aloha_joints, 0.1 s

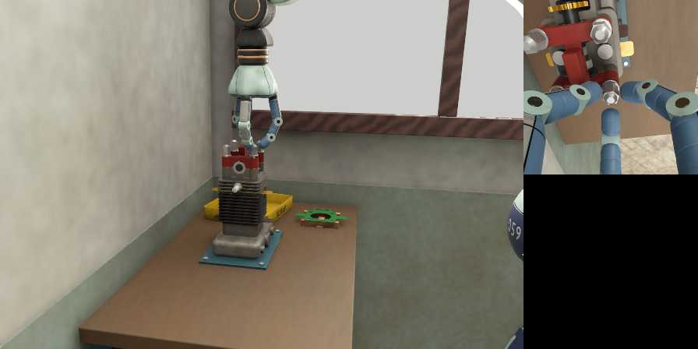R joints 13 38 80 1 57 -146, 561 -138 241, -1 -1 -100, -67 74 0, 20, tips 0 -18 146, 15 9 147, -16 9 147. Torso joints 299. Base. Camera 520 792 411, 2 -97 -25, -100 -3 1
[0.235, 0.659, 1.389, 0.018, 0.996, -2.545, 0.14, 0.000, -0.018, 0.146, 0.015, 0.009, 0.147, -0.016, 0.009, 0.147, 0.299, 0.000, 0.000, 0.000]

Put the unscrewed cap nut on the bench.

[0.237, 0.658, 1.382, 0.024, 1.008, -2.071, 0.14, 0.000, -0.018, 0.146, 0.015, 0.009, 0.146, -0.016, 0.009, 0.147, 0.299, 0.000, 0.000, 0.000]
